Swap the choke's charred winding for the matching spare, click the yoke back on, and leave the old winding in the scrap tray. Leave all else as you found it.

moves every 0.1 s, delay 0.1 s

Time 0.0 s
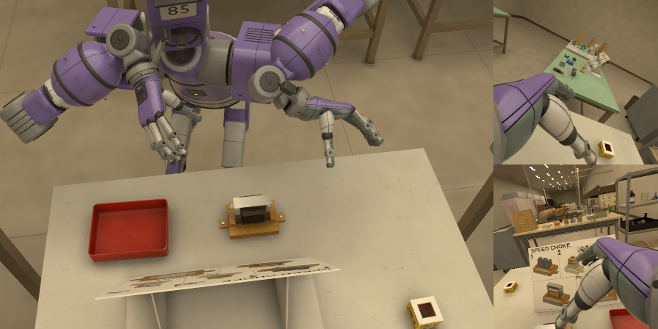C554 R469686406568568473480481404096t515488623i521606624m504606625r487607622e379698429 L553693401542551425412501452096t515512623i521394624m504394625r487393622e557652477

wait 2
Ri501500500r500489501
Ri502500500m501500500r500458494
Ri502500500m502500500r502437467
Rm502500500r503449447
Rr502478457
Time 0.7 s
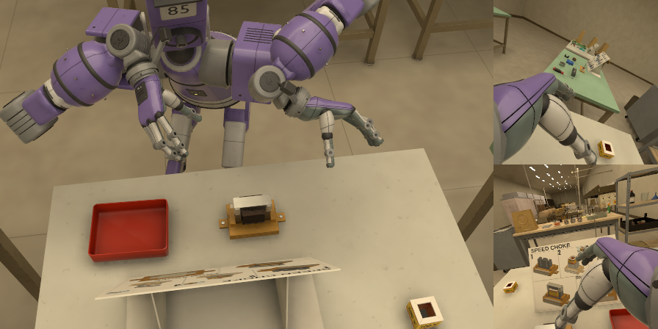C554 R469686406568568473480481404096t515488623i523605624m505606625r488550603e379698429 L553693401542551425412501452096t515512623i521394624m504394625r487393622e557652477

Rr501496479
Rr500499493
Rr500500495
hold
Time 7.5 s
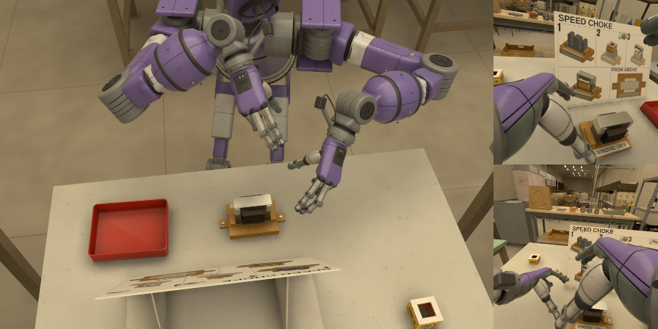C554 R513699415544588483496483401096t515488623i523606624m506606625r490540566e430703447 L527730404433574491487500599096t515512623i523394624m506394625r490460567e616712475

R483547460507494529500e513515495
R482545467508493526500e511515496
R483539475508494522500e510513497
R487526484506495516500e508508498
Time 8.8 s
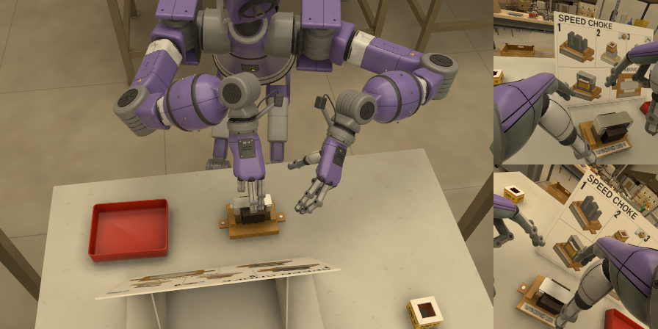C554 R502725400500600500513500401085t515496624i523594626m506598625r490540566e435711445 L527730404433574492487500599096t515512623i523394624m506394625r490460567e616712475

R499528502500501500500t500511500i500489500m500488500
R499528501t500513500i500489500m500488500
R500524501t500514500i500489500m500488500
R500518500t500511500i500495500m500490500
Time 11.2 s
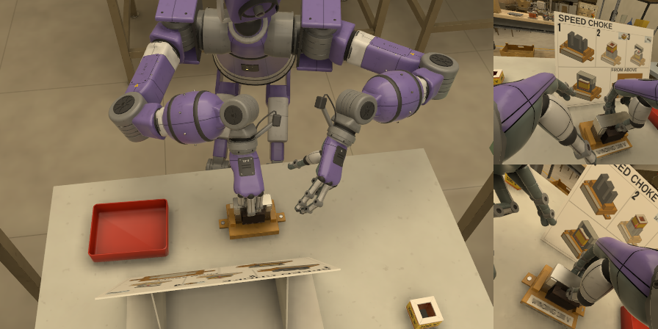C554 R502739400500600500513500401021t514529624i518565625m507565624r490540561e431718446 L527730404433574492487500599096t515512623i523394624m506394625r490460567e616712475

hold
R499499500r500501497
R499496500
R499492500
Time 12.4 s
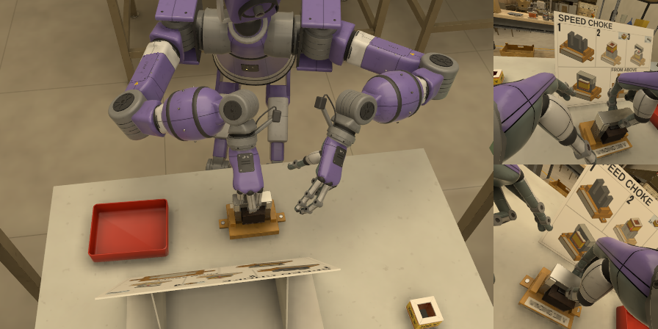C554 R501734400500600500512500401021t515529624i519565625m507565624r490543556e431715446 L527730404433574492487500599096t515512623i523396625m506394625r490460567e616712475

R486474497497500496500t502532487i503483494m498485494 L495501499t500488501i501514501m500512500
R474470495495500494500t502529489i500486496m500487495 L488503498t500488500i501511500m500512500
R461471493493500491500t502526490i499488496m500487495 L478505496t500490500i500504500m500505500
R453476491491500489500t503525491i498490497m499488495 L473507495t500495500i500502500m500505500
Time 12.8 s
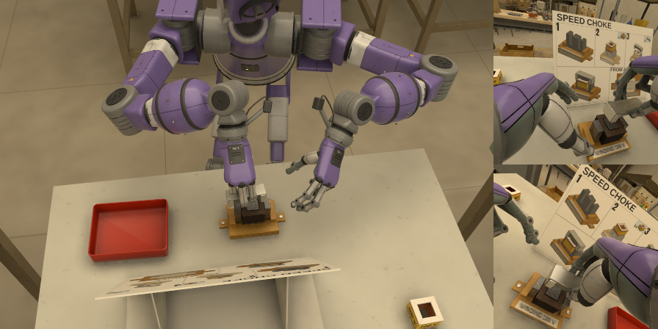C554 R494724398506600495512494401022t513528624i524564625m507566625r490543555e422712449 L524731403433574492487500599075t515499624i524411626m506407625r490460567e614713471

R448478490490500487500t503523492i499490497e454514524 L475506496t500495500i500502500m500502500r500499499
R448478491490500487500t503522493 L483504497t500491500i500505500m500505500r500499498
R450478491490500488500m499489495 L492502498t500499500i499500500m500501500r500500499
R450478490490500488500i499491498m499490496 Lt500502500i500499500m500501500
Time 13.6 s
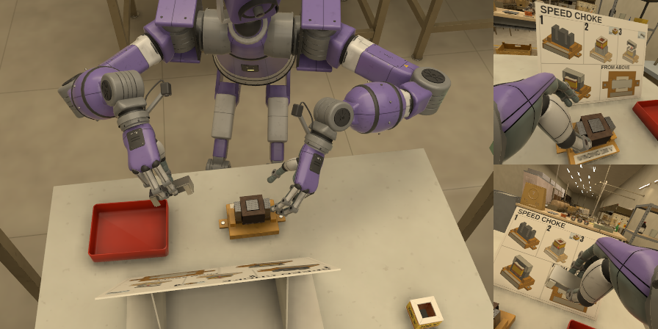C554 R450705388543584466504461408023t514528624i525565626m506566625r490543555e391722472 L515733402433574492487500599067t515494624i524412626m506411625r490460566e609715465

R453481491491500489500
R457483492491500490500
R469487494494500492500
R479491495496501495500
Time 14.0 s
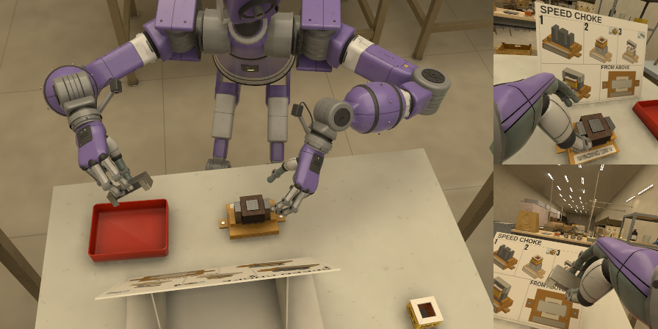C554 R433697384554572457498451413023t514527624i525565626m505565625r490543555e387724479 L515733402433574492487500599068t515494624i524412626m506411625r490459566e609715465

R491495498m500492497
R497498500499500499500
hold
hold
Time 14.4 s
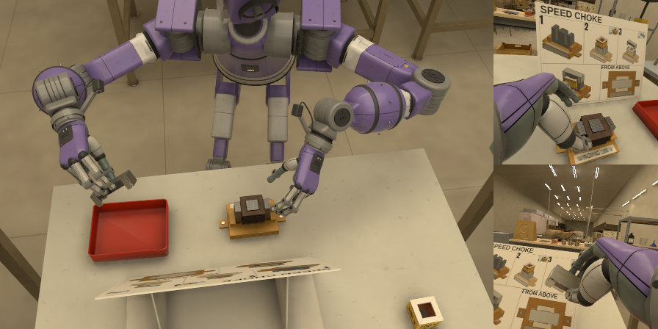C554 R431696384556570456496449414023t514527624i525565626m506565625r490543555e387724480 L515733402433574492487500599068t515494624i524412626m506411625r490459566e609715465

L497503500
L493508499
L486515499
L482520498
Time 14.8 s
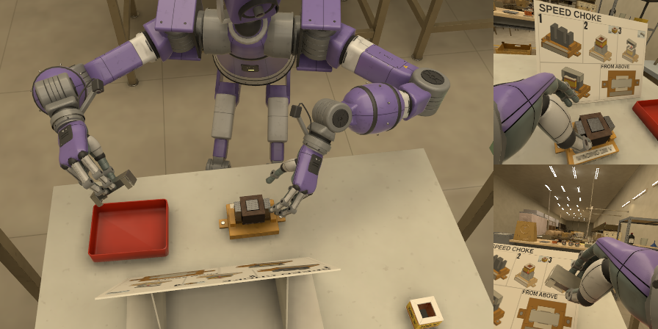C554 R431696384556570456496449414023t514527624i525565626m506565625r490543555e387724480 L512736401433574492487500599068t515494624i524412626m506411625r490459566e608716463

L481521498e487507487
L483519498
L486515498
Rt505521493i498490497 L491510499
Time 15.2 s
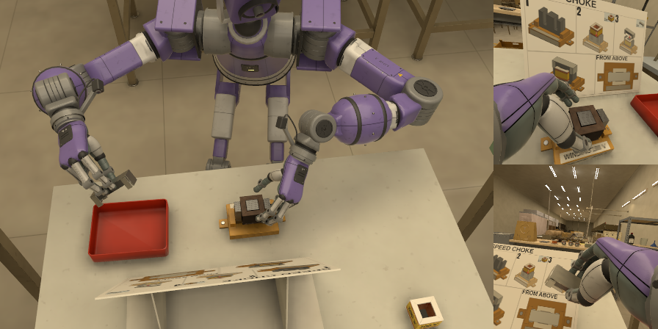C554 R431696384556570456496449414023t514527624i525565626m506565625r490543555e387724480 L504744400433574492488500599068t515494624i524412626m506411625r490459566e603720458

L495505500
hold
L500500500
hold
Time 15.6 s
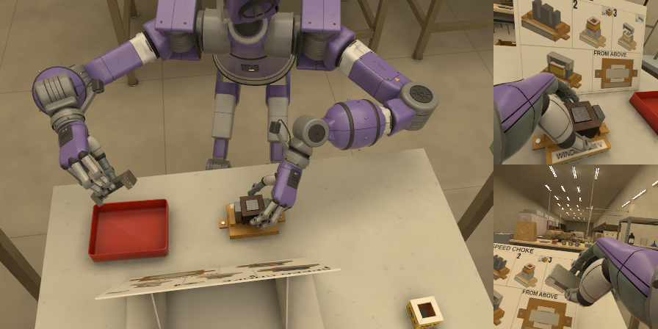C554 R431696384556570456496449414023t516527624i524565626m506565625r490543555e387724480 L503746400433574492487500599068t515494624i524412626m506411625r490459566e602720457

Lt500497500i500502500m500503500
Lt500495500i500504500m500505500
Lt500495500i500505500
Lt500495500i500505500m500505500
Lt500496500i500505500m500505500
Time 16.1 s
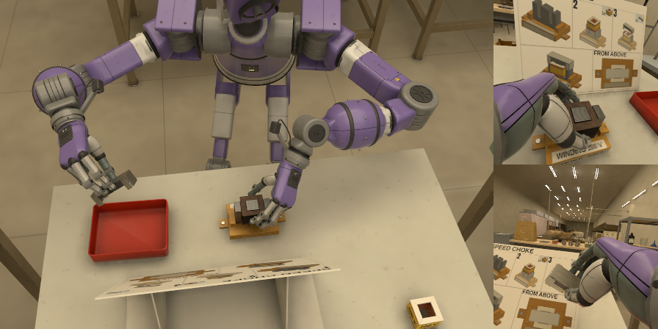C554 R431696384556570456496449414023t516527624i524565626m506565625r490543555e387724480 L503746400433574492487500599057t515489624i524417626m506417625r490459566e602720457

Rt502521494 Lt500496500i500505500m501505500
Lt500496500i500505500m501505500
Lt500496500i500505500m500505500
Lt500498500i500502500m500501500
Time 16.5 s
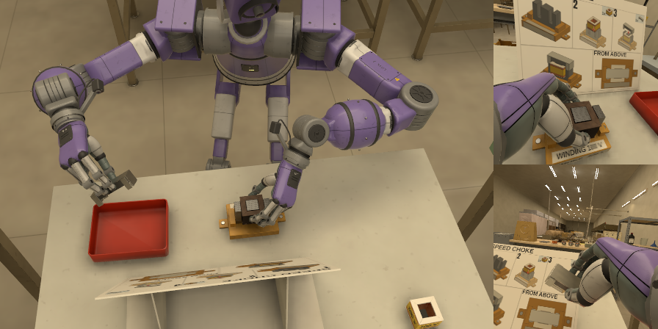C554 R431696384556570456496449414023t515527624i524565626m506565625r490543555e387724480 L503746400433574492487500599049t515486624i524422626m506422626r490459566e602720457

Lt500489499i499505499m500504499r500500498
Lt501480497i499508499m500508498r500500497
Lt501478496i499510498m499510497
L500499500t502477496i499512498m499512497r500500497
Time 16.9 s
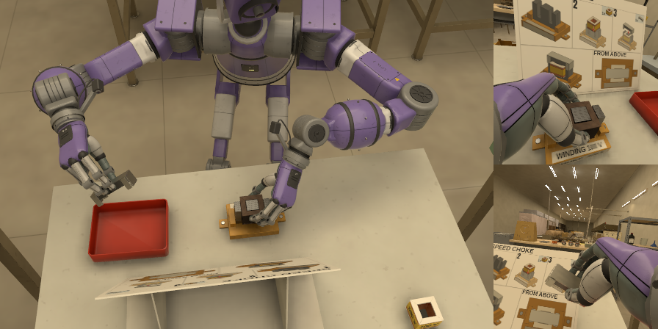C554 R431696384556570456496449414023t515527624i524565626m506565625r490543555e387724480 L503746400433574492487500599047t515484624i524422625m506422625r490459563e602720457

L500494500r500500497
L500487500
L500478500r500500497
L501473500
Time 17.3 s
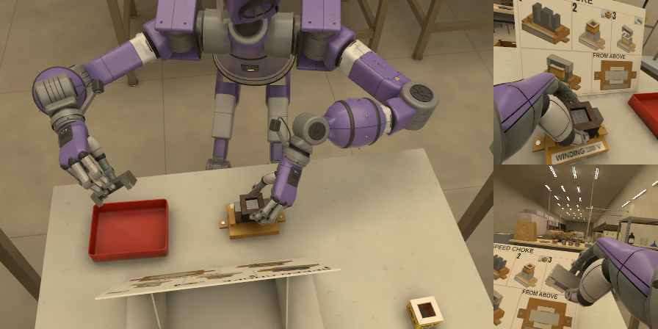C554 R431696384556570456496449414023t515527624i524565626m506565625r490543555e387724480 L503741400433574492487500599047t515484625i523423625m506423625r490459560e602718456

L500470500
L497470500r500499498
L486473499
L474478497
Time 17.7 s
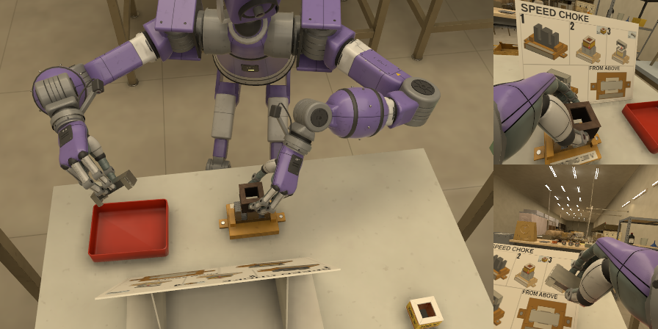C554 R431696384556570456496449414023t515527624i524565626m506565625r490543555e387724480 L499728400433574492487500599047t515484625i523423625m506423625r490458557e599713454

L461489495r500499498e466491475
L452499494500501500500e461495474
L447505494e454499474
L448506494e454500478
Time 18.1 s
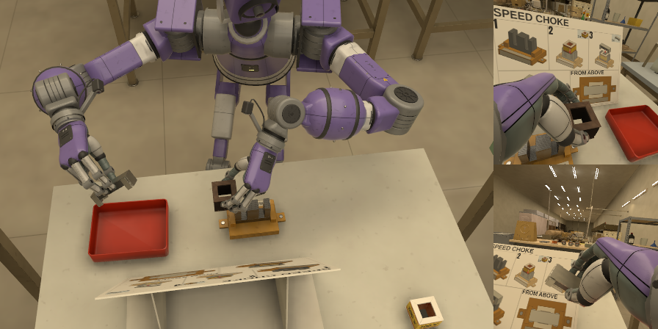C554 R431696384556570456496449414023t515527624i524565626m506565625r490543555e387724480 L482728397433574493489499599047t515484625i523423625m506423625r490458556e583711443

L448506494
L448506494
L448507494499501500500
L448507493
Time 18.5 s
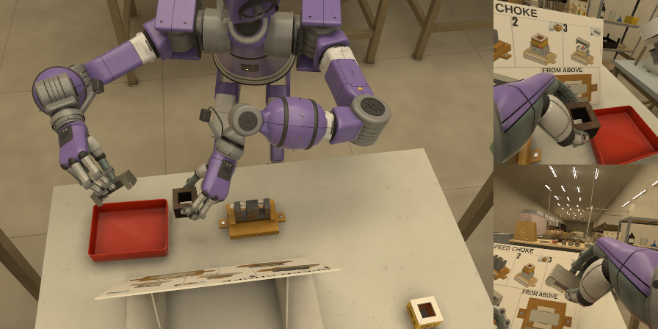C554 R431696384556570456496449414023t515527624i524565626m506565625r490543555e387724480 L457731394434575493490500599047t515484625i523423625m506423625r490458556e562711436

L449506493
L449506494500500501500
L450507495
L456509495
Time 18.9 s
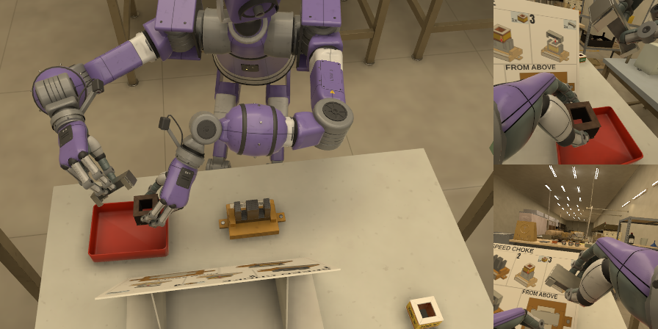C554 R431696384556570456496449414023t515527624i524565626m506565625r490543555e387724480 L436734392433574494490499600047t515484625i523423625m506423625r490458556e541712435

L472511496
L488512498
L498508499
hold
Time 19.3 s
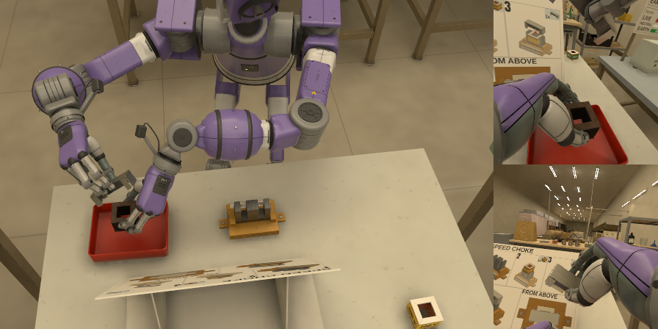C554 R431696384556570456496449414023t515527624i524565626m506565625r490543555e387724480 L430738391433574493490500599047t515484625i523423625m506423625r490458556e533714436

hold
hold
L500504500
L500510501
L499519501
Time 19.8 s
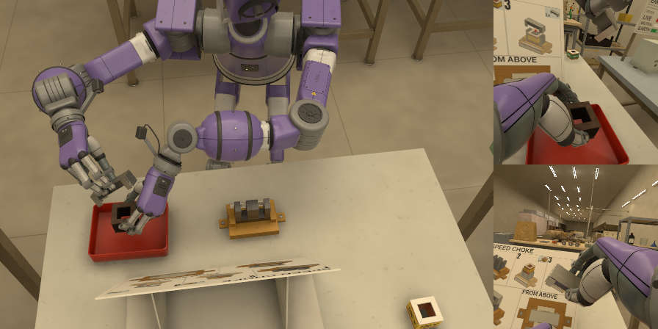C554 R431696384556570456496449414023t515527624i524565626m506565625r490543555e387724480 L430740391433574493490500599047t515484625i523423625m506423625r490458556e533715436

L499524502
L500524502
L500519501
L500514501
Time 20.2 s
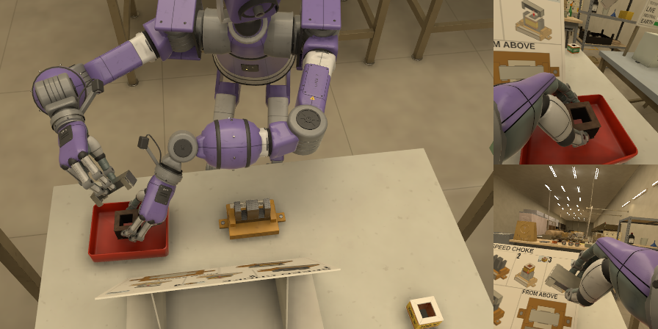C554 R431696384556570456496449414023t515527624i524565626m506565625r490543555e387724480 L430750391433574493490500599047t515484625i523423625m506423625r490458556e533721437

L500509500
L500504500
hold
hold
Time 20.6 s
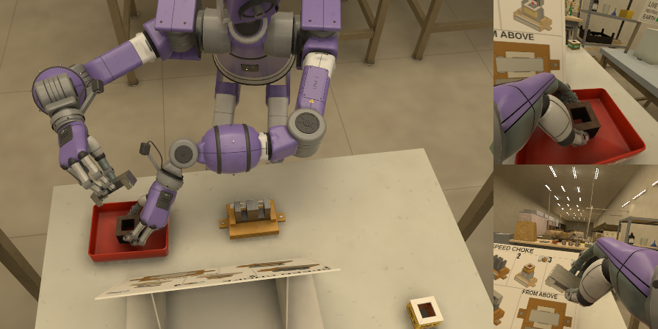C554 R431696384556570456496449414023t515527624i524565626m506565625r490543555e387724480 L430753391433574493490500599047t515484625i523423625m506423625r490458556e533722437

L500500501499501500500t501488498i500506499m500506499
Lt499500500i500501500m500501500
Lt500501500i500499500m500499500
L501499500t500501500i500498500m500498500
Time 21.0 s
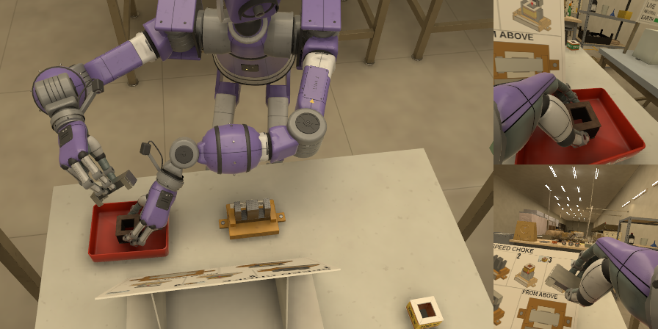C554 R431696384556570456496449414023t515527624i524565626m506565625r490543555e387724480 L430753391433574493491501600050t515486625i523422625m506422625r490458556e533722437

L503493500t500501500i500498500m500498500
L506485501501499500500t500502500i500497500m500497500
L512474501t500507500i500494500m500494500r500501504
L517466501500499500500i500495500r500501505
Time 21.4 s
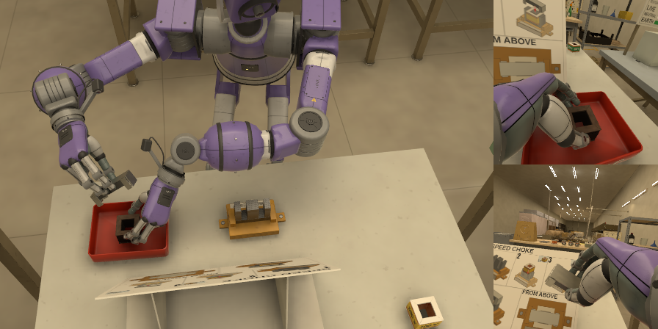C554 R431696384556570456496449414023t515527624i524565626m506565625r490543555e387724480 L432747392433574493490500599056t515489625i523418625m506418625r490458556e535719436

L526464502500497500500t500503500r500501505
L535467503500494500500r500501506
L544477502500490500500r500501505
L552485502500486500500
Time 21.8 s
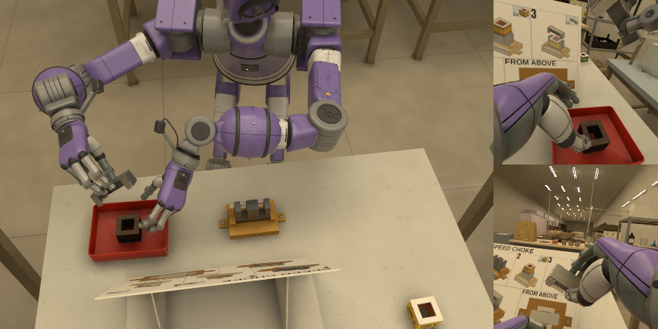C554 R431696384556570456496449414023t515527624i524565626m506565625r490543555e387724480 L449733392434574485479500598063t515492625i523415625m506415625r490460565e547712435

L555493502499484500500r500500502
L557496502499483500500
L556499501500483500500
L556499498500483500500
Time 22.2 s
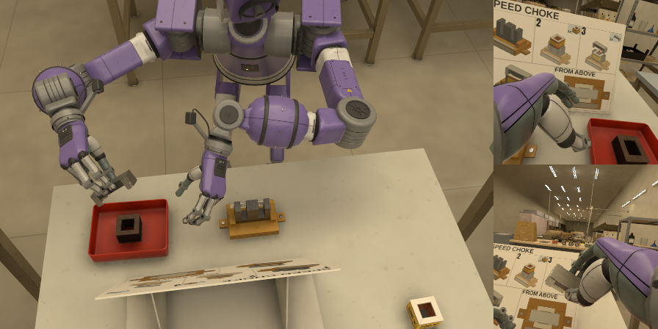C554 R431696384556570456496449414023t515527624i524565626m506565625r490543555e387724480 L470731392438573471459501591063t515492625i523415625m506415625r490460566e563712436

L557501495500483500500
L556502493500483500500
L555502491500482500500
L554503488500482500500
